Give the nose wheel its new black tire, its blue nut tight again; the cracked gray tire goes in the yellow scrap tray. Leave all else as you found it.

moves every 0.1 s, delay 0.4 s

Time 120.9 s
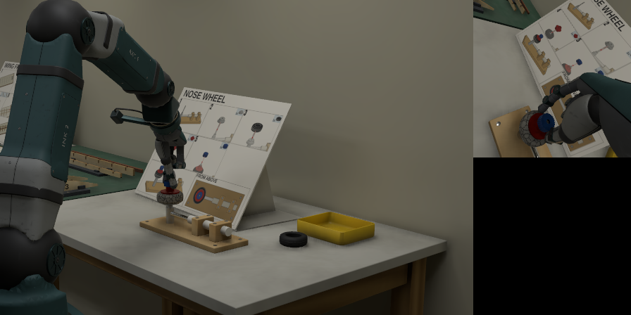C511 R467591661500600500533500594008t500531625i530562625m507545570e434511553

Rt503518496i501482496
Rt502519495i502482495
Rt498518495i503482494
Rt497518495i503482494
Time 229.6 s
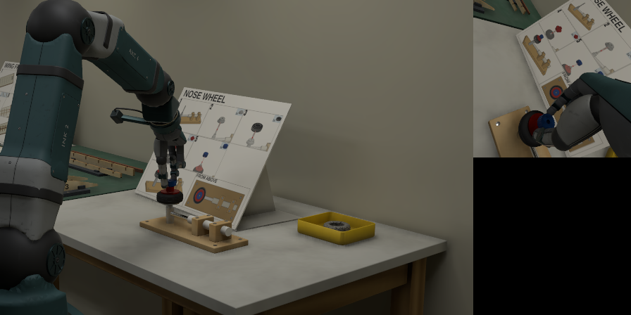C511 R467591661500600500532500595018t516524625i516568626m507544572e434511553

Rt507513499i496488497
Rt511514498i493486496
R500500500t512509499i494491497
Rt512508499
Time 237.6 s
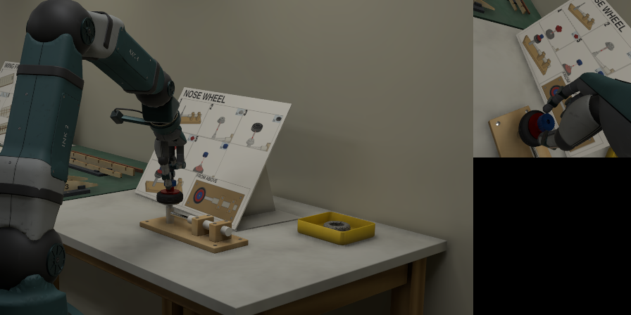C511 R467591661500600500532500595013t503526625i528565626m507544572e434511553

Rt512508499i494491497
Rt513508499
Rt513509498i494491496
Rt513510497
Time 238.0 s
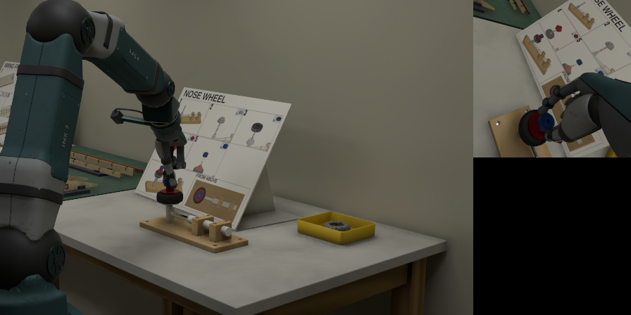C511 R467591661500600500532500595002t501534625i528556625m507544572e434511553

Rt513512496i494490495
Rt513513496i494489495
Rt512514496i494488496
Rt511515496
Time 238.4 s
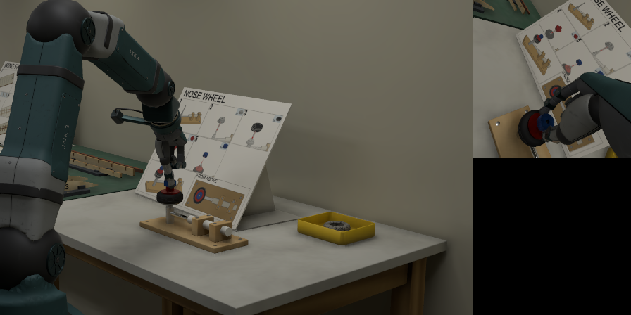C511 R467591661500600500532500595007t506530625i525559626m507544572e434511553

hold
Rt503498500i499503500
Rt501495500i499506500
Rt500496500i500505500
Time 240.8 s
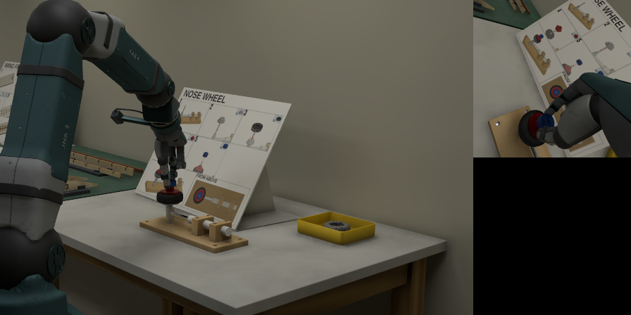C511 R467591661500600500532500595011t514528625i516562626m507544572e434511553

Rt489500500i509500500
Rt484504500i514496500
Rt485507500i514493500
Rt493509499i506492499
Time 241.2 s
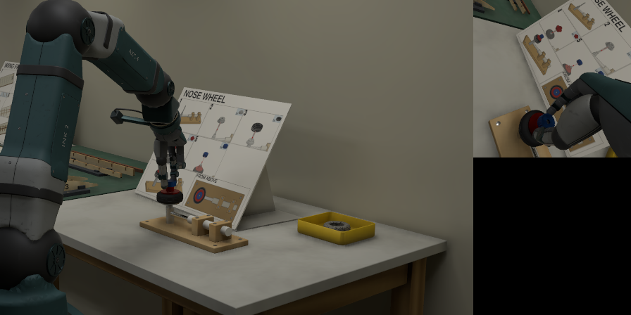C511 R467591661500600500532500595017t517524625i516567626m507544572e434511553

Rt503512499i498489498
Rt510514498i493486496
R500500500t513509499i494489497
Ri494491497
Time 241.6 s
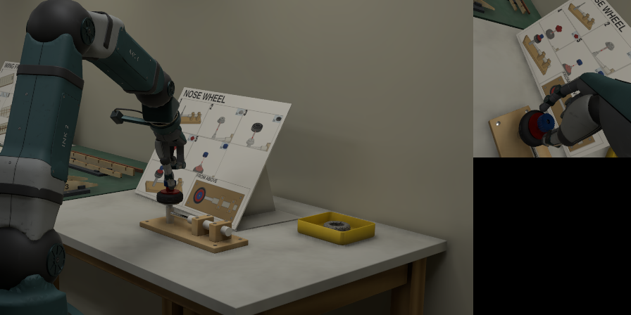C511 R467591661500600500532500595011t500528625i531563626m507544572e434511553

Rt512509499
Rt512510498i494491496
Rt512511497i493491496
Rt513512496i493490495
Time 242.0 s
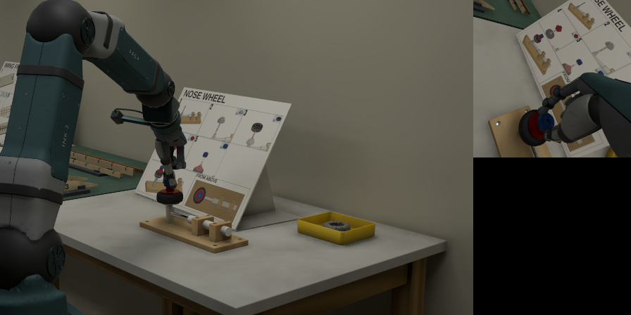C511 R467591661500600500532500595003t503532625i528557625m507544572e434511553

Rt513513496i494489495
Rt512514496i496488496
hold
Rt504500499i497501500
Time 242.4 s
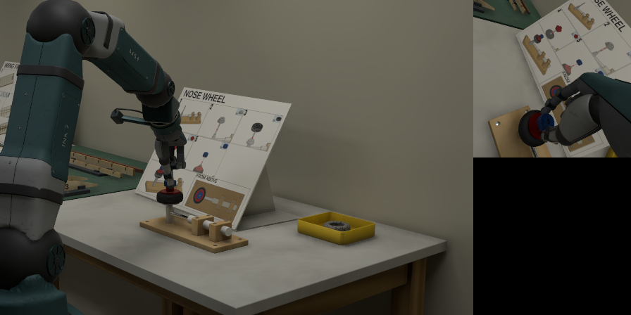C511 R467591661500600500532500595009t508529625i522561626m507544572e434511553

Rt503497499i499503500
Rt502496500i499505500
Rt499497500i501504500
Rt492498500i506502500
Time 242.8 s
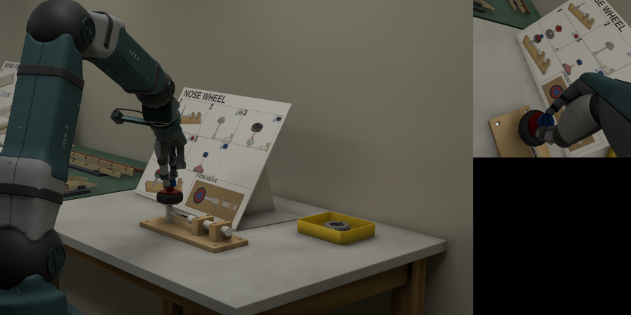C511 R467591661500600500532500595011t516528625i516563626m507544572e434511553

Rt486502500i513497500
Rt484506500i515494500
Rt490508500i510492500
Rt499511500i501490499
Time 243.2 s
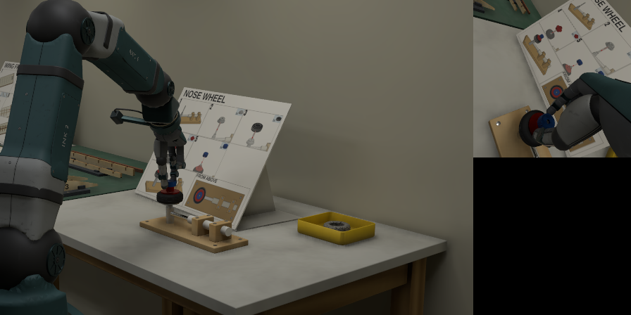C511 R467591661500600500532500595017t515524625i517568626m507544572e434511553

Rt507513499i494487497
Rt511514498i492486495
Rt512509499i494491497
Ri494491496
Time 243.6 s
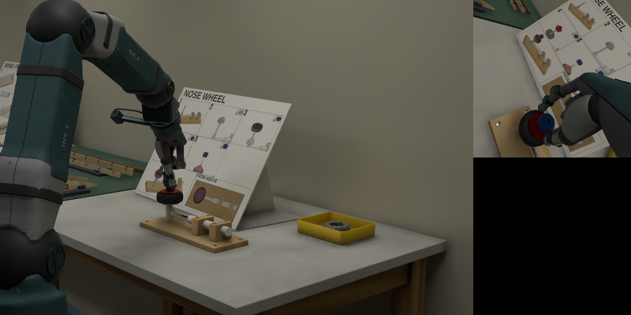C511 R467591661500600500532500595006t500531625i531559626m507544572e434511553

Rt512509498i494491496
Rt512511497i494491495
Rt513512496i494490495
Rt512513496i494489495
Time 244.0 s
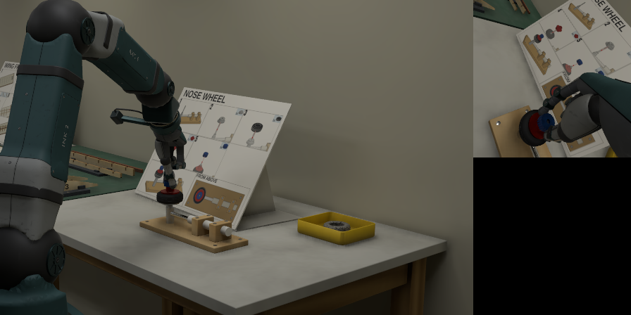C511 R467591661500600500532500595004t503532625i527557626m507544572e434511553

Rt512514496i495488496
hold
Rt508516495
Rt503499499i499502500
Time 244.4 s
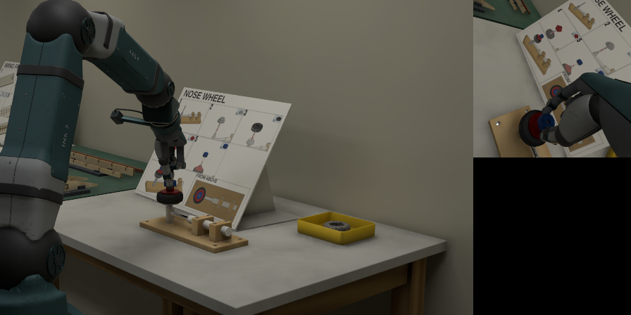C511 R467592661500600500532500595009t510529625i520562626m507544572e434511553

Rt502495499i499505500
Rt501495500i499505500
R500500500t495497500i504503500
Rt488501500i511499500
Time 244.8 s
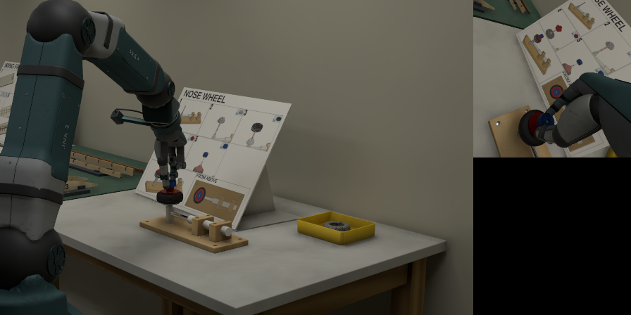C511 R467592661500600500532500595011t516528625i516563626m507544572e434511553

Rt484506500i515495500
Rt486507500i512493500
Rt495509500i504492499
Rt504512499i496488497
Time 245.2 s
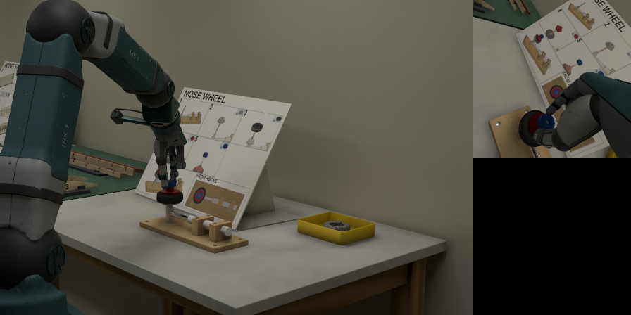C511 R467592661500600500532500595018t512523625i520567626m507544572e434511553

Rt510515498i492486496
Rt513510499i494490497
hold
Rt513509499i495491497
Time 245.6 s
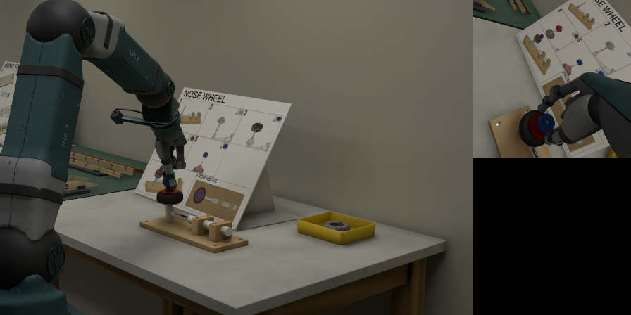C511 R467592661500600500532500595006t500531625i531559626m507544572e434511553

Rt512510498i494491496
Rt512511497i493490496
Rt513512496i494490495
Rt513514495i495489495
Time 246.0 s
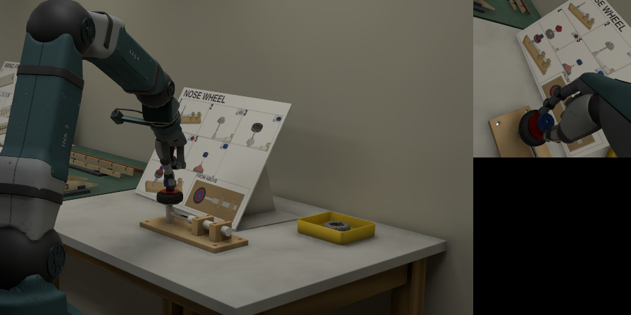C511 R467591661500600500532500595005t504531625i527558626m507544572e434511553

Ri496488495
Rt510516495i498487496
Rt504500500i497501501
Rt503497500i499504501
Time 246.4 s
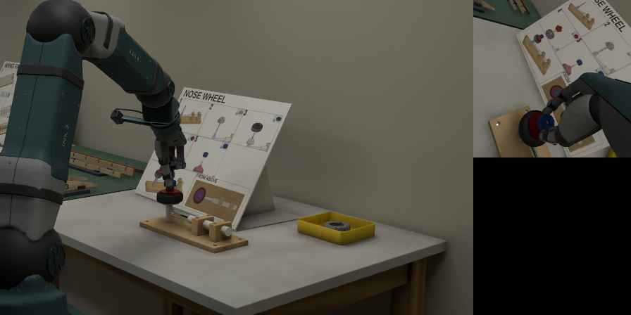C511 R467592661500600500532500595010t511528625i520562626m507544572e434511553

Rt502495500i499505500
Rt498496500i502504499
Rt490499499i508501499
Rt484504500i513497500
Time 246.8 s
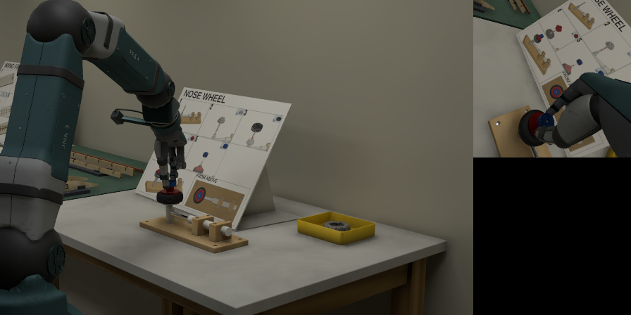C511 R467592661500600500532500595013t517526625i515565627m507544572e434511553

Rt484507500i514493500
Rt491508500i508492500
Rt502511499i500490498
Rt509514499i493487497
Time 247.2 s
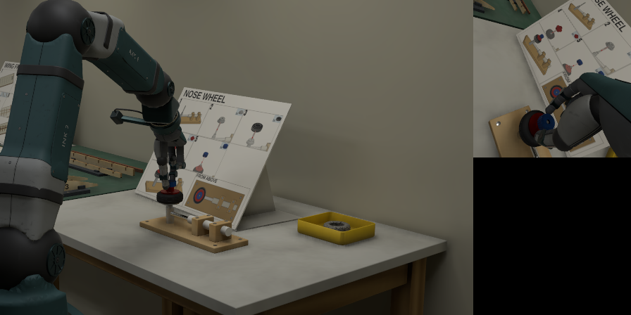C511 R467592661500600500532500595016t508524625i523567626m507544572e434511553

Rt511514498i492486496
Rt512509499i494491497
Rt513509499
Rt513509498i495491496
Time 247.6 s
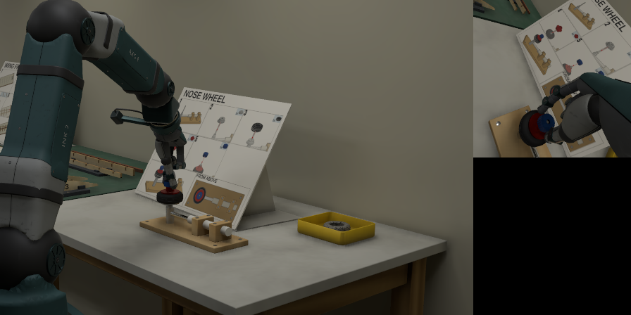C511 R467592661500600500532500595002t501533625i529557625m507544572e434511553

Rt513511497i495491495
Rt513512496i494490495
Rt513513496i494489495
Rt512514496i495488496
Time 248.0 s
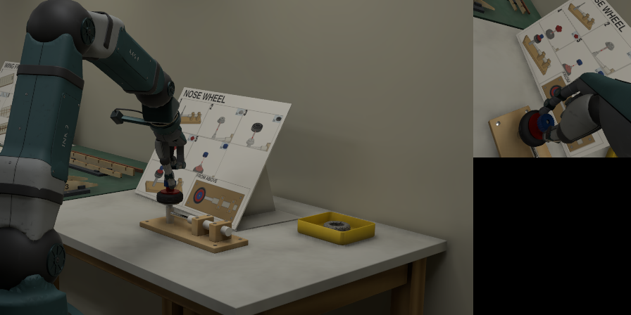C511 R467591661500600500532500595006t505531625i526558626m507544572e434511553

Ri497487496
Rt508516495
Rt503498499i498503500
Rt502495500i498505500
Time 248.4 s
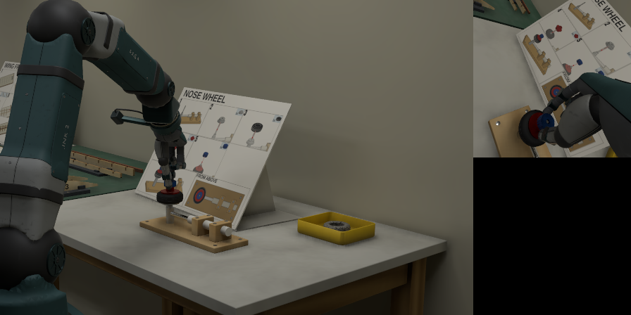C511 R467592661500600500532500595010t512528625i518562626m507544572e434511553

Rt500496500i499505500
Rt494498500i505503500
Rt487502500i512499500
Rt484506500i515494500
